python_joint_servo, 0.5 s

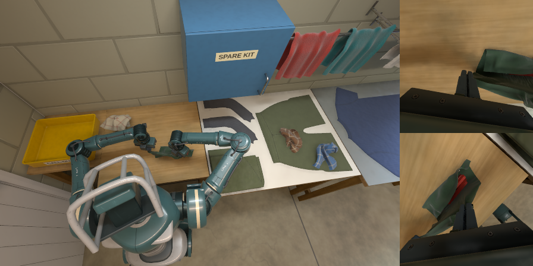R joints 115 42 -111 125 -77 76 -62, 355 -142 100, 0 1 -100, -65 -76 -1, 3. L joints 88 23 -84 104 89 -96 69, 410 43 87, 0 2 -100, -21 -98 -2, 2. Torso joints 323. Base. Camera -56 -201 1080, 49 -6 -87, -9 -100 2
right.servo_j([2.003, 0.741, -1.942, 2.178, -1.347, 1.333, -1.089])
right.gripper.move(0.003)
left.servo_j([1.533, 0.402, -1.472, 1.817, 1.552, -1.676, 1.200])
left.gripper.move(0.002)
torso.move(0.323)
base.move(0.000, 0.000, 0.000)

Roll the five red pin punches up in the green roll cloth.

right.servo_j([2.023, 0.759, -1.938, 2.007, -1.292, 1.394, -0.956])
right.gripper.move(0.002)
left.servo_j([1.561, 0.310, -1.455, 1.616, 1.559, -1.699, 1.091])
